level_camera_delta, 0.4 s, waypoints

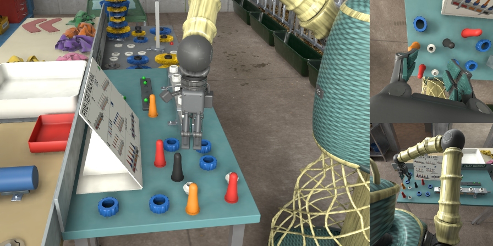R 29 522 839, 0 100 0, 8 0 100, 69. Base. Camera 717, 1 50 87, 100 -2 0

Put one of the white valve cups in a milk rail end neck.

R499580500500569499480
